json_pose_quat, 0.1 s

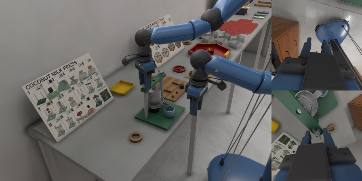R 609 75 215, 0 0 -100, -62 78 0, 40. L 380 200 182, 0 0 -100, -40 -92 0, 34. Base. Camera 436 1015 788, 19 -82 -54, -98 -19 -6
{"right": {"position": [0.609, 0.075, 0.215], "rotation": [0.002, -0.331, 0.944, 0.000], "gripper": 0.040}, "left": {"position": [0.380, 0.200, 0.182], "rotation": [0.002, -0.979, 0.202, -0.001], "gripper": 0.034}, "base": [0.000, 0.000, 0.000]}

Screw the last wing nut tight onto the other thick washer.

{"right": {"position": [0.609, 0.075, 0.214], "rotation": [0.000, -0.332, 0.943, 0.000], "gripper": 0.050}}
